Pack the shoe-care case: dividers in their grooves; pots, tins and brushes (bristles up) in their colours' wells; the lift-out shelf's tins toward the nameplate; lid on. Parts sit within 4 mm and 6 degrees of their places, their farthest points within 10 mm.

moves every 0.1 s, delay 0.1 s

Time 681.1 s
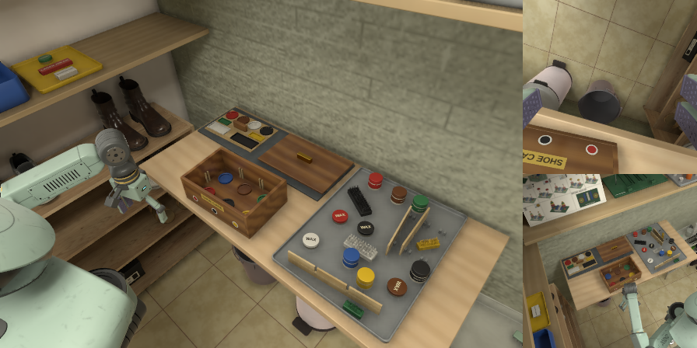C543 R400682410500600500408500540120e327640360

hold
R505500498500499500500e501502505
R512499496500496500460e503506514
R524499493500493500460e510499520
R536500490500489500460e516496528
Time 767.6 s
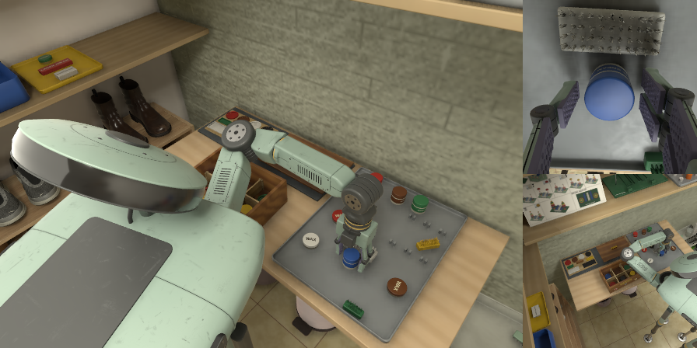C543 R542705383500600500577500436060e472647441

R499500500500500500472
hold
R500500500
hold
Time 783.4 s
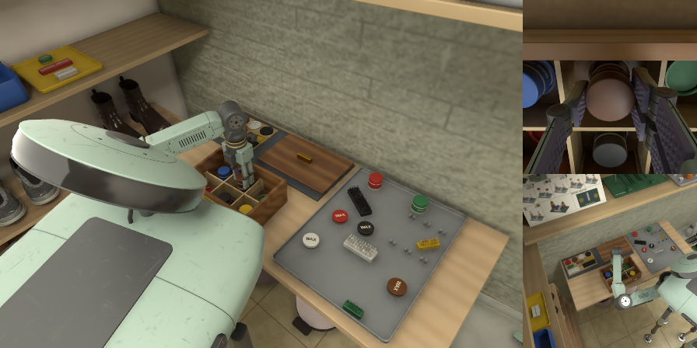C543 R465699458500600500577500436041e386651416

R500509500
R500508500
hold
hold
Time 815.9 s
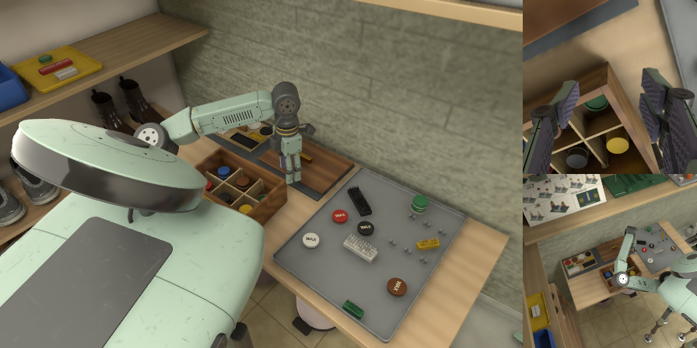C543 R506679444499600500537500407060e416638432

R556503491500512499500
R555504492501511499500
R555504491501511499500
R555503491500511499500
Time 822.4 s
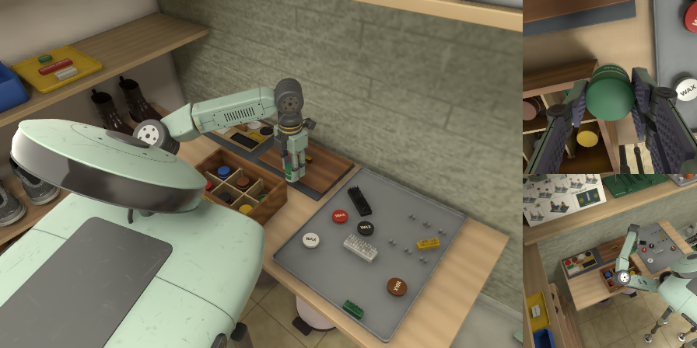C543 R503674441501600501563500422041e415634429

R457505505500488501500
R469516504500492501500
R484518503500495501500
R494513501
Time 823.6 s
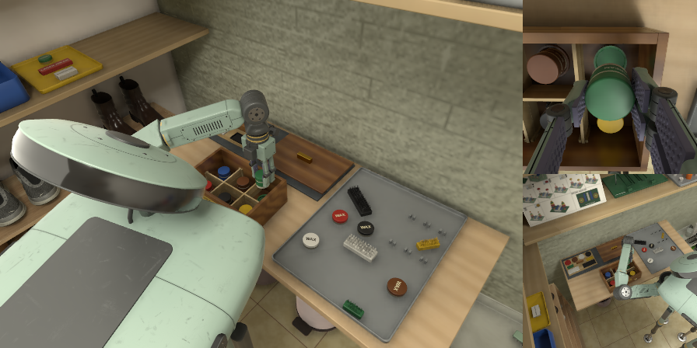C543 R483684443500600500577500436041e397640421

R500538500
R500534500e495518505
R500524500
R500515500
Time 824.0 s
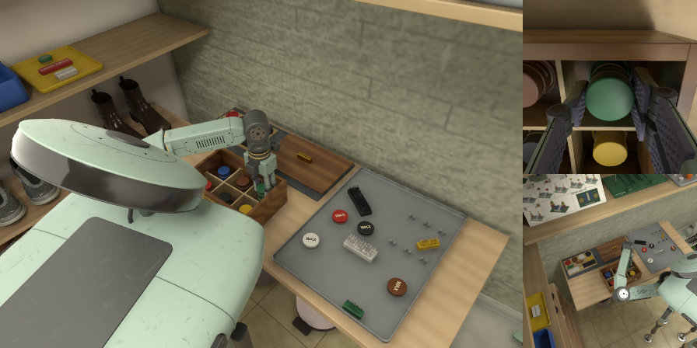C543 R483699443500600500577500436041e395647423

R500510500
R500508500
R500504500
hold
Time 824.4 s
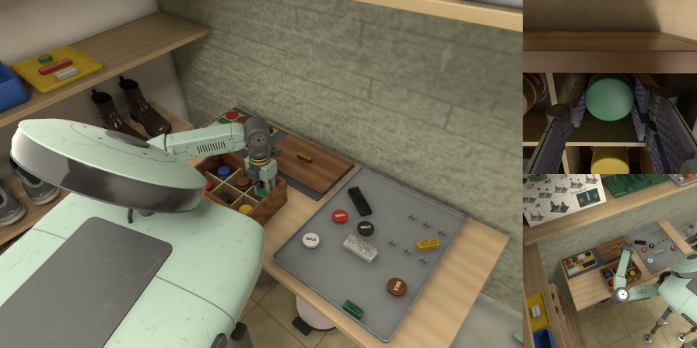C543 R483703443500600500577500436041e395650423

hold
R500502500500500500510
R500502500500500500505
hold
hold
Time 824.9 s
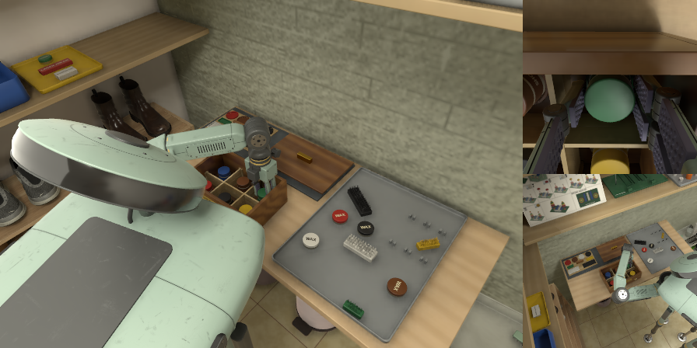C543 R483703443500600500577500436046e395650423

R500496500
R500490500
R500481500
R500472500
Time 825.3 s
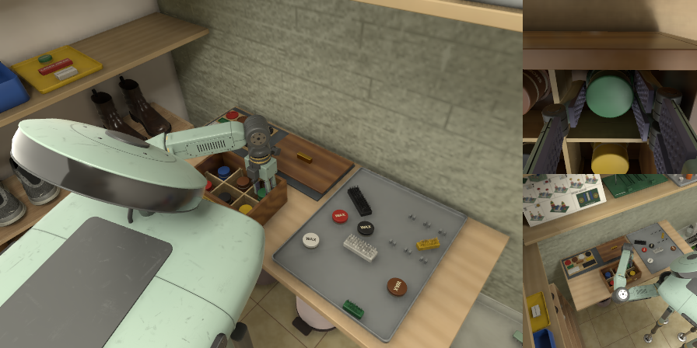C543 R483701443500600500577500436046e395649423

R500464500
R500457500
R506460492500501500500
R516467479500504500500
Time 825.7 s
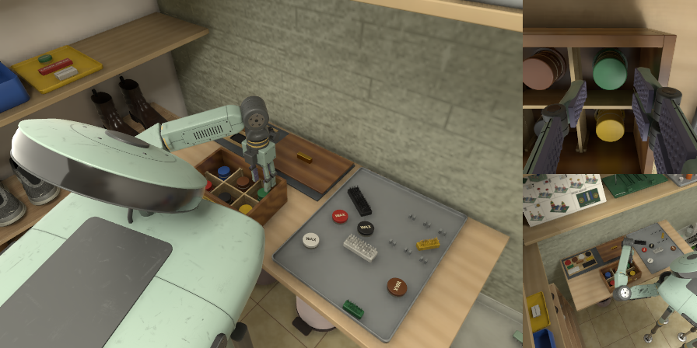C543 R483684443501600500577500436046e396643421

R525480468500506501518
R530490461500507501500
R532498458499507500500e528495516
R532502458499507500500e532504523
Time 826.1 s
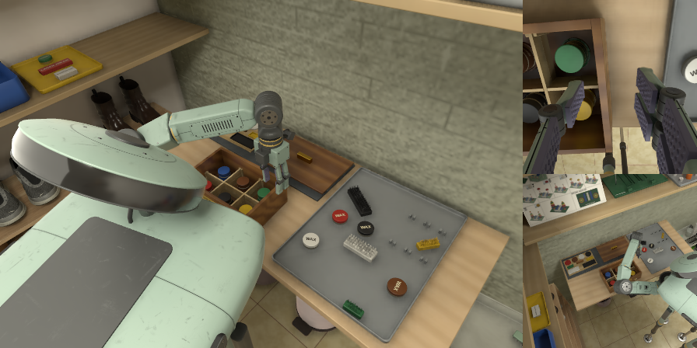C543 R494677429500600501571501430054e404634423

R532504458499507500500e536501521
R533503458500507500500e541503522
R533503457500508499500e546503520
R532504459499508499500e550507520
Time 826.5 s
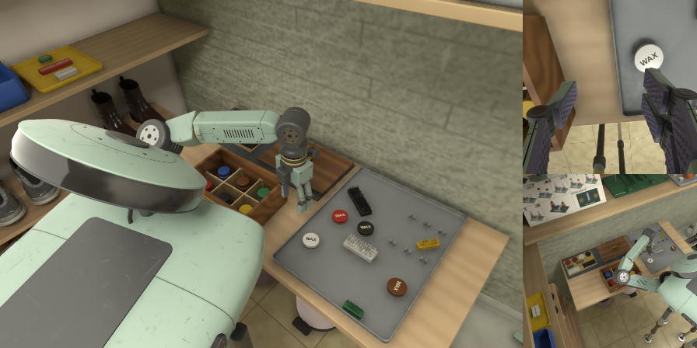C543 R508678411499600501563501423064e420635432

R532504459499507500500e553503515
R532504458499507500500e558506513
R532504459500507499500e556501506
R532503458500507499500e559502502
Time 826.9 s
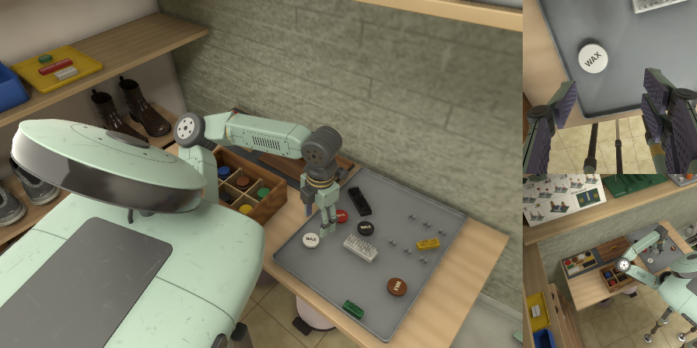C543 R521679393499600500554500416064e443636438

R532503457500507500500e561502497
R532504458499507500500e558502492
R533504459499508499500e559508490
R532503459499508499500e556506485
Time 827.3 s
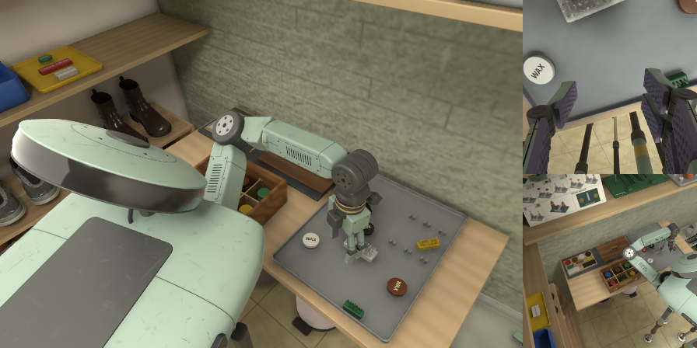C543 R535681375499600500545501411064e469636437

R532504458500507499500e553501479
R531505459500507499500
R527511466500506499500
R518520477499504499500
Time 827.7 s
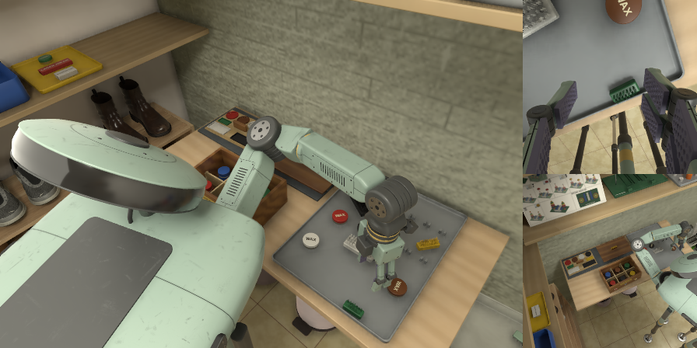C543 R548683357499600500535501406064e492637429

R510522489499502499500
R504517496
R501510500
hold
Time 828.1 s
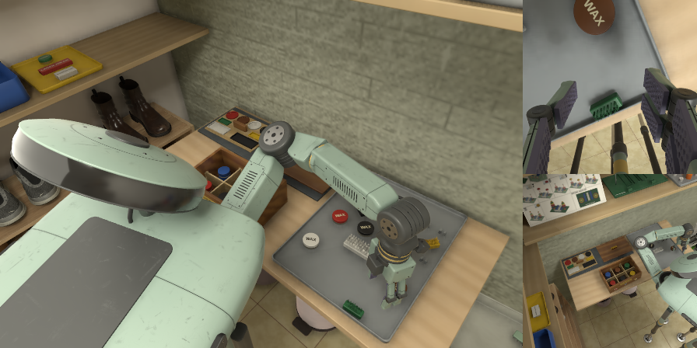C543 R552691353500600500533500405064e499639425

hold
hold
hold
B502503500
B505509500
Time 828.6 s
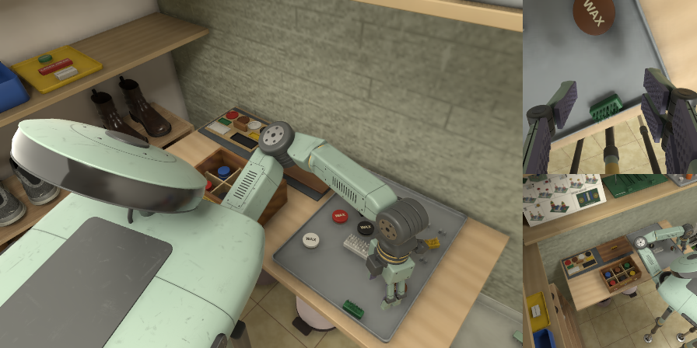C543 R552692353500600500533500406064e499640425

B510517500
B513523500
B516528500
B519533501
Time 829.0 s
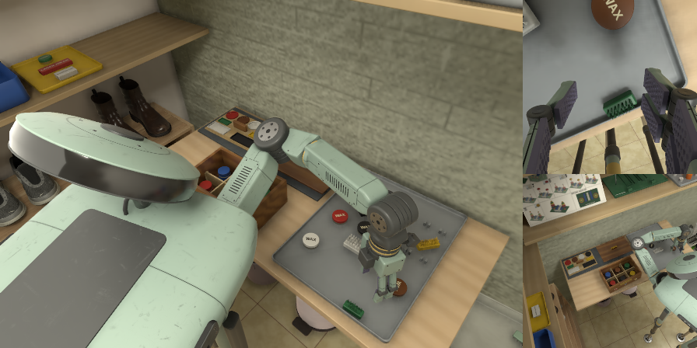C543 R548692359500600500533500406064e495639431

B521537501
B523540500
B524541500
B524541501
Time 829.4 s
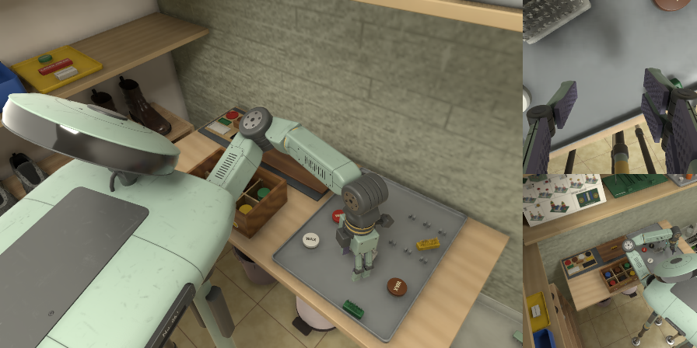C543 R538692373500600500533500406064e484639445

B523540501
B523539500
B521535500
B518531500
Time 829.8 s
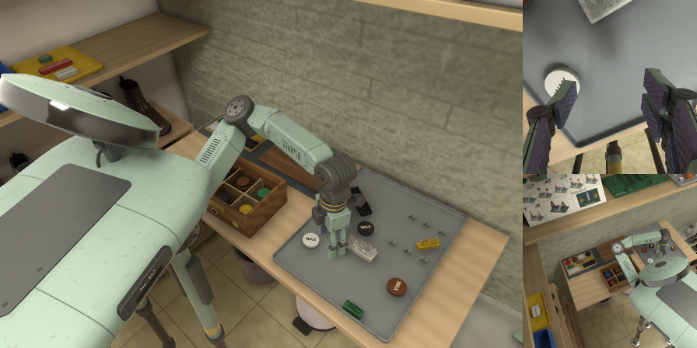C543 R526691390500600500533500406064e472640462

B515526501
B512521500
B508514500
B504508500
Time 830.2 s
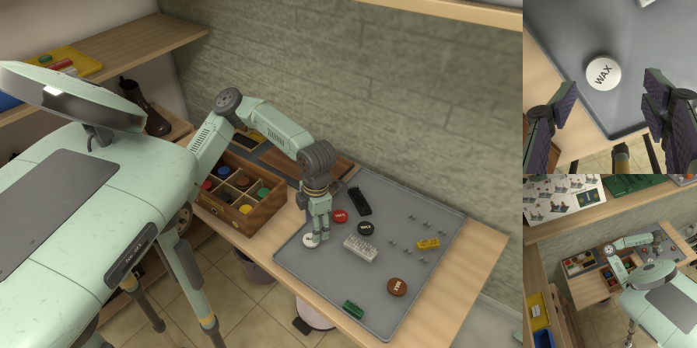C543 R518691401500600500533500406064e464640473

hold
hold
hold
hold
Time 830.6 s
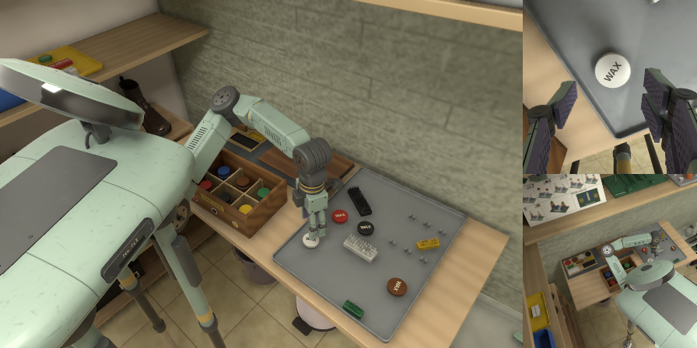C543 R516691402500600500533500406064e463640475

hold
R500508498e506512502
R500518497e511524504
R500528498500501500500e510526505
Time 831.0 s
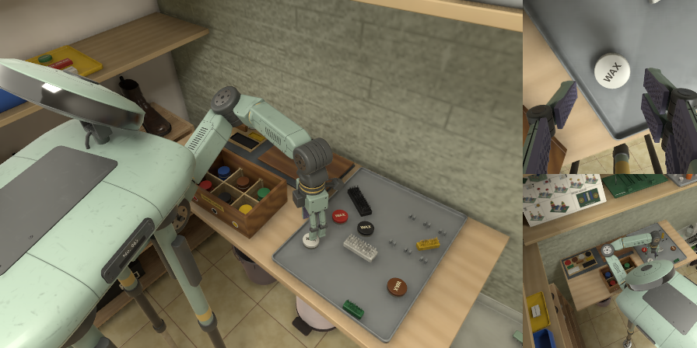C543 R516693402500600500533500406064e463641475

R500532499
R500528499
R500519500
R500509500
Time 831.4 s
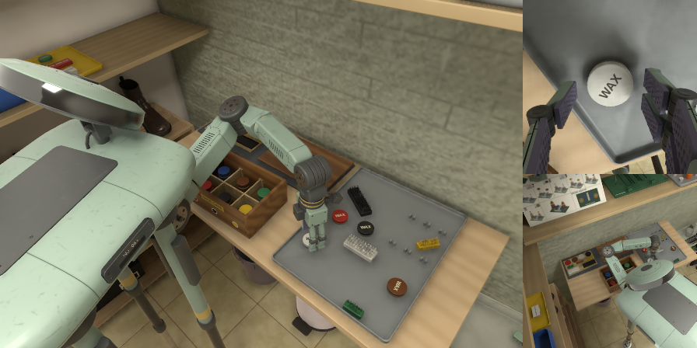C543 R516705401500600500532500405064e467650477

hold
hold
R500500500500500500473
hold
hold
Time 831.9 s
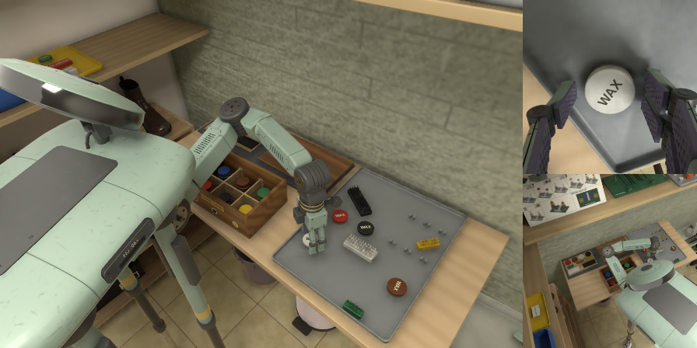C543 R516707401500600500532500405064e467651477

hold
hold
hold
hold
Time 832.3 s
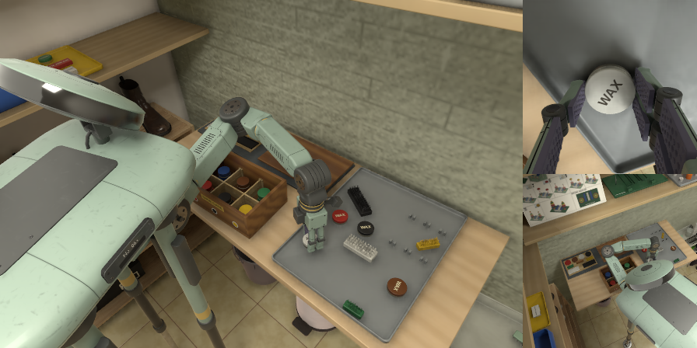C543 R516707401500600500532500405046e467651477

hold
hold
hold
R500496500
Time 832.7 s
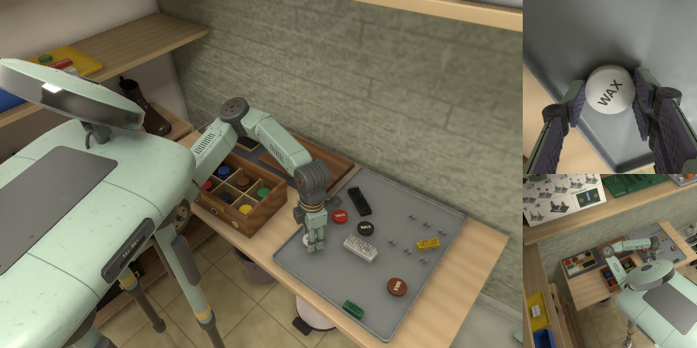C543 R516707401500600500532500405046e467651477

R500491500
R500487500
R499483502
R497475510500502500500
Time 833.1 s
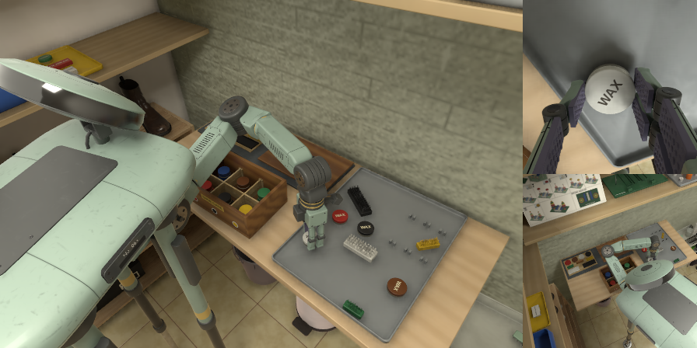C543 R516704401500600500532500405046e466649477

R494467520500504500500
R491466531500507500500
R488468540500509501500
R486472544500510501500e469504518
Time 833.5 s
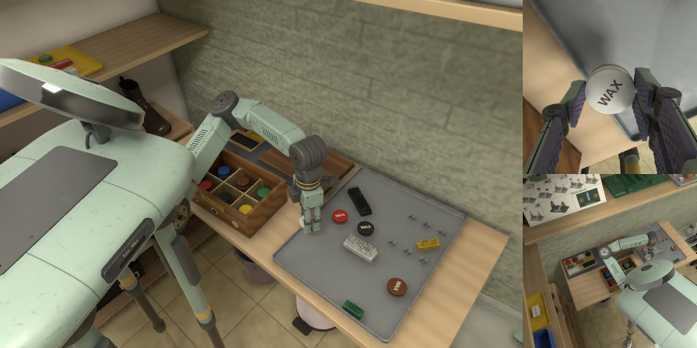C543 R514691409501600500527499404046e459646480

R486475547501510501500e468505517
R486481548501510500500e461495514
R486486549501510500500e457493513
R485492550501510501500e455492510
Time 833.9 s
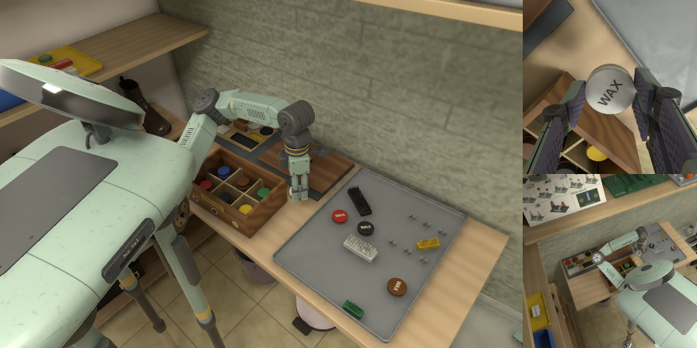C543 R508681429501600499512499401046e444646487

R484497552500511501500e457498509
R484499553500511500500e456497506
R485500553500510500500e461502505
R485501552501510500500e466501502
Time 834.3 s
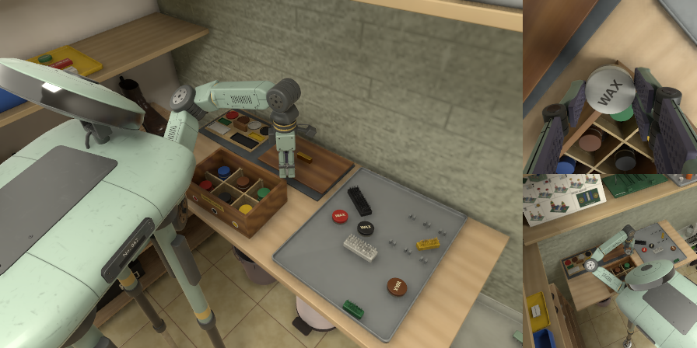C543 R501678451500600499497499400046e425645491

R485503552501511500500e467501501
R484505552501511500500e470504501
R484506552500510500500e472500498
R485508550500510501500e477501498
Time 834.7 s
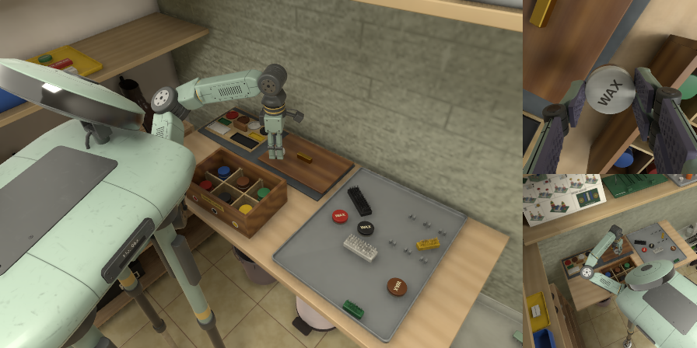C543 R494680473500600500481500402046e410646492

R486508550501510500500e481506500
R486509550501510500500e482501498
R485509552501510500500e485500498
R485508550501511500500e490505500
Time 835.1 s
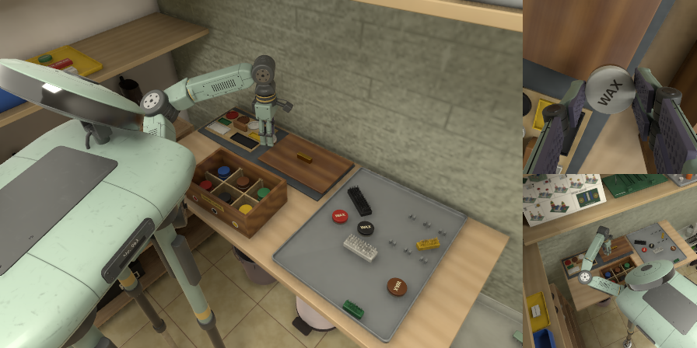C543 R488683495500600499467499406046e401647491

R485508550501511500500e493510502
R485509551500510500500e495504500
R485509552500510500500e498498499
R486508551501510500500e503501501
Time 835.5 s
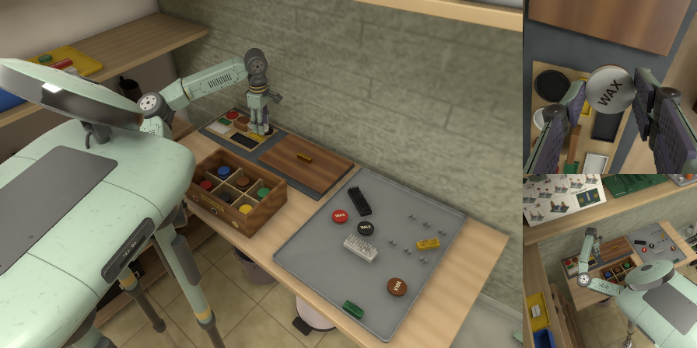C543 R481687517500600499453499412046e398649492

R486508551501511500500e506506503
R486511550501510500500
R487514547501510500500
R491521534501507500500
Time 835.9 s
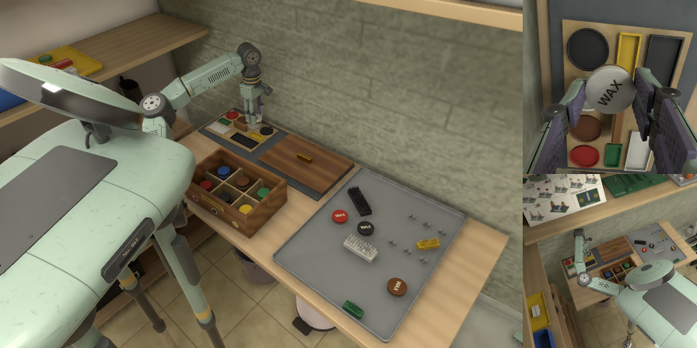C543 R474691539500600499440499420046e400651493

R496526520501504500500
R500522508501502500500
R501514502
hold
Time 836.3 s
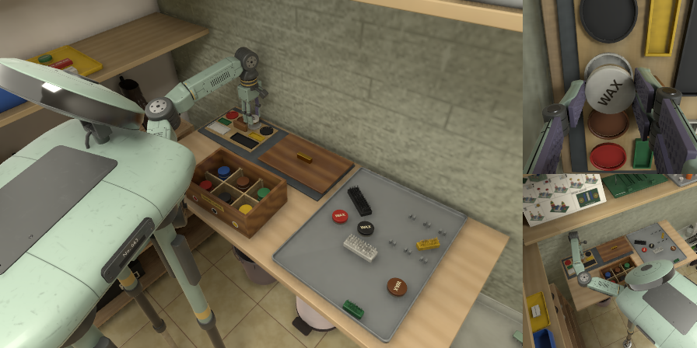C543 R472700549500600499435499424046e402656494

R500502499
hold
R501500500
hold
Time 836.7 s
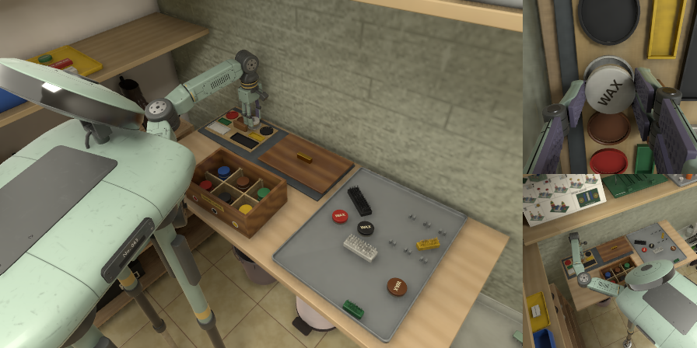C543 R472702549500600500435500424046e401657494

R501503500
R501507500
R500509500
R500508500
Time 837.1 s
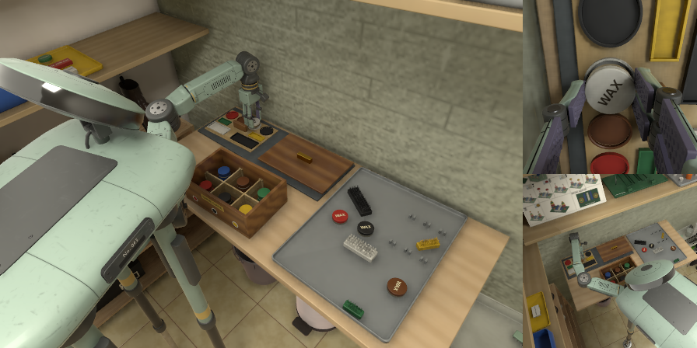C543 R472704549500600500435500424046e402658495

R500505500
hold
hold
R500502500500500500510
R500502500500500500507
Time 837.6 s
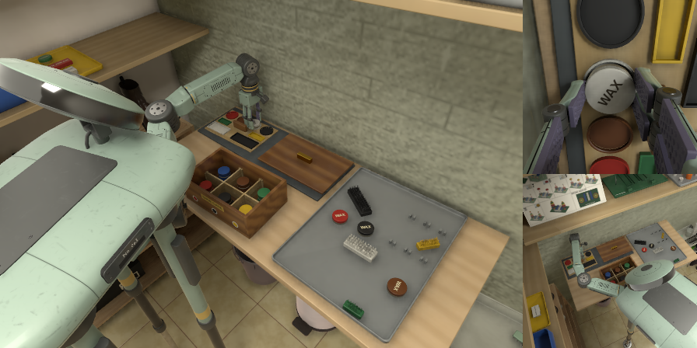C543 R472705549500600500435500424046e401659495

hold
hold
R500497500
R501492500
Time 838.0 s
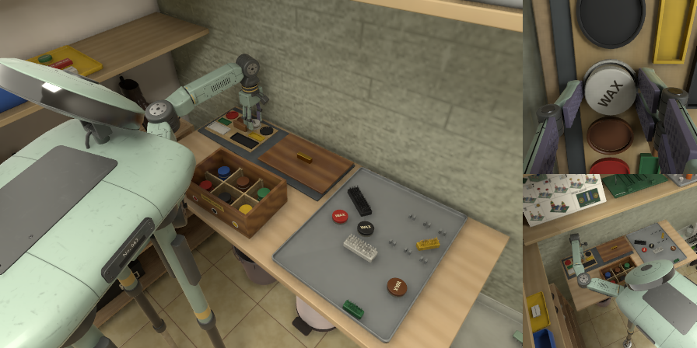C543 R472706549500600500435500424053e401659495

R501484500
R500475500
R504471492
R512472476
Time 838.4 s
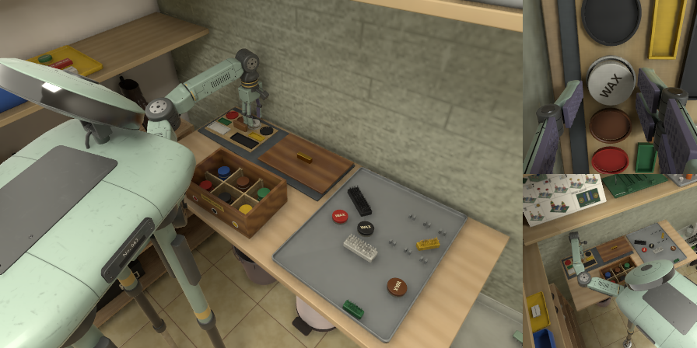C543 R472699549500600500435500424053e402656494

R520477462500500500511
R523486455
R525494453
R527498451
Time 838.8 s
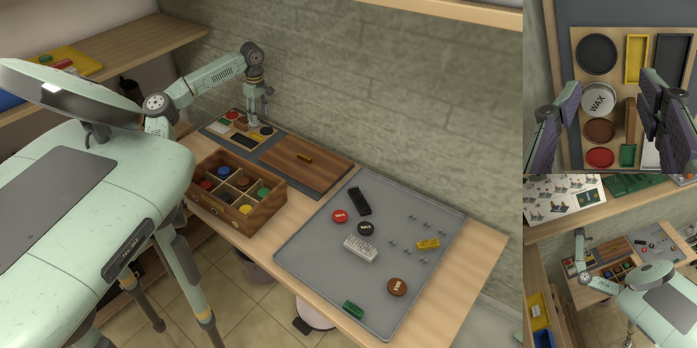C543 R479690535500600501435500424058e402650493

R527499451
R527500451
R526500452
R527500451
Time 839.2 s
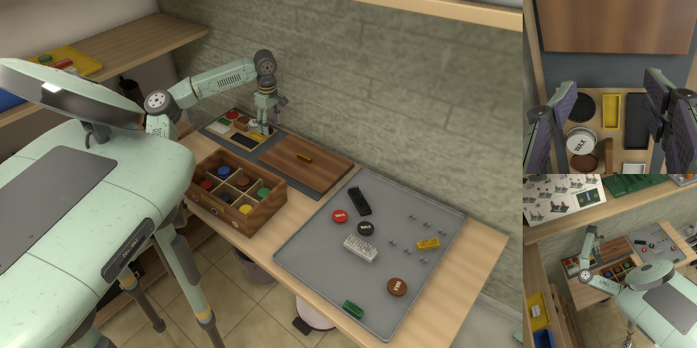C543 R491689515500600501435500424064e405648492

R526500451
R526500450
R526499451
R526499452
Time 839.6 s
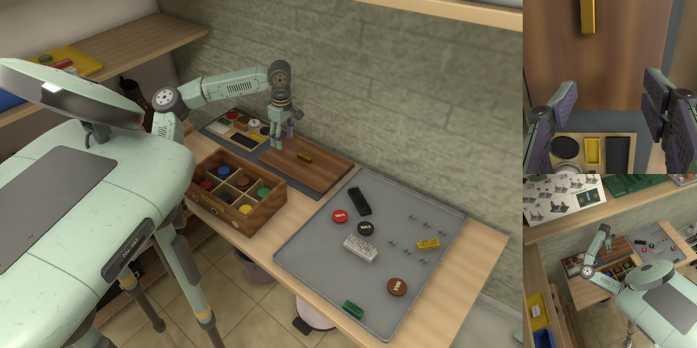C543 R502689493500600500435500424064e413645492

R526499452
R526500452
R527500451
R526500452
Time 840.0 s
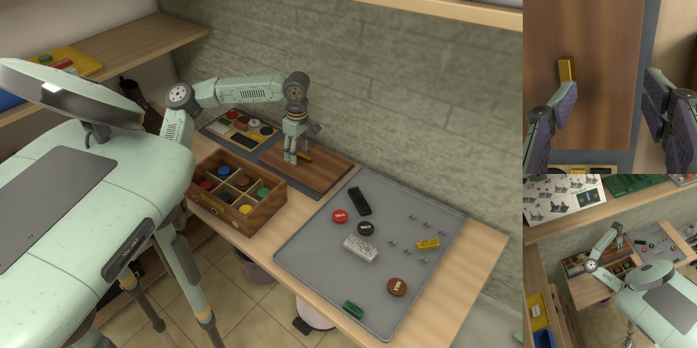C543 R513689473500600500435500424064e426642490

R526499452
R526499452
R526499452e540504487
R526500452e543511487
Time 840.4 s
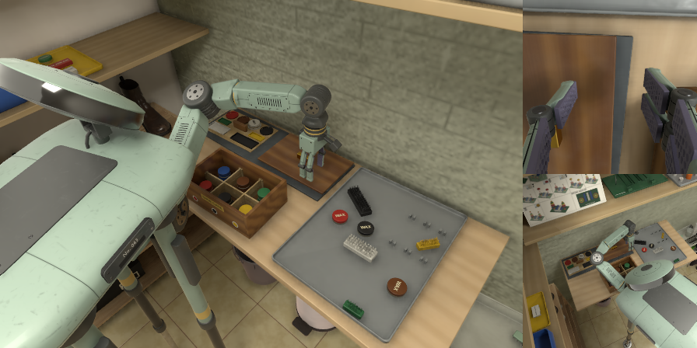C543 R525688452500600500435500424064e442639485

R526500452e542507483
R525500452
R522507459
R516518471
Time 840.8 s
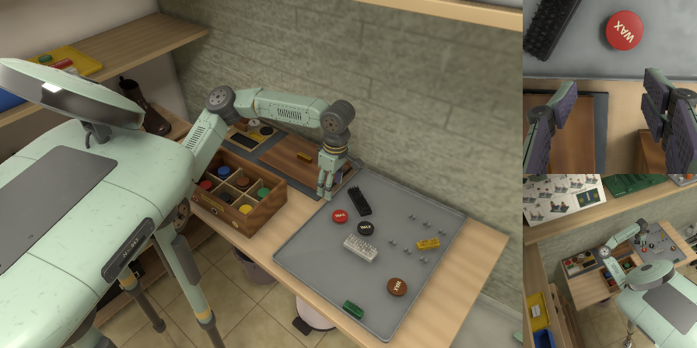C543 R536688431499600500435500424064e460641477

R510522483
R504518493
R500510499
hold
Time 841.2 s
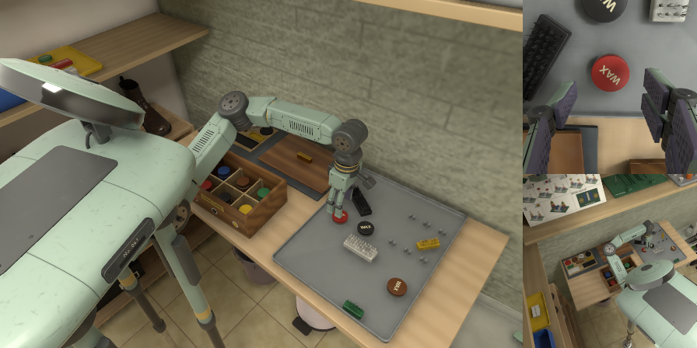C543 R541696422499600500435500424064e467644474

hold
hold
R500506500
R500512500
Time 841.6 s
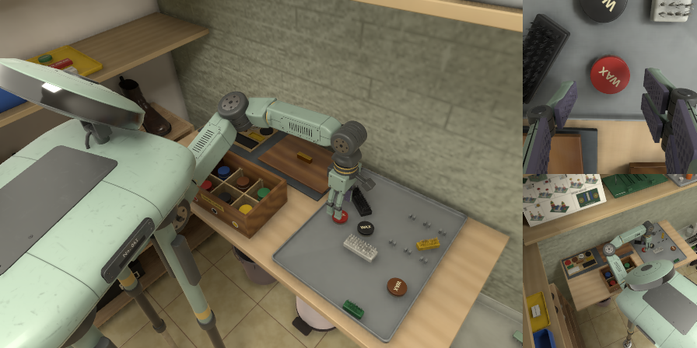C543 R540697422500600500435500424064e467644474

R500519500
R500521500
R500519500
R500514501
